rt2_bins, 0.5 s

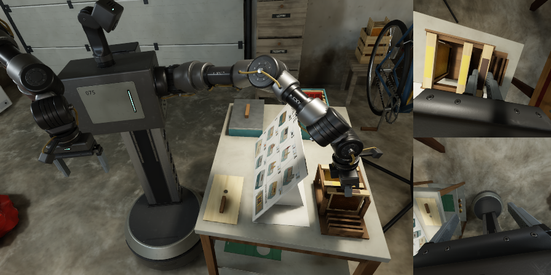R 457 -9 310, 0 0 -100, 0 -100 0, 110. L 490 782 131, 5 24 -97, 97 -23 0, 19. Base. Camera 1011 381 846, -77 -3 -64, 4 99 -10

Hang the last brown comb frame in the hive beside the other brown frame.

0 128 128 128 128 128 128 0 109 130 199 128 128 128 255 128 128 128
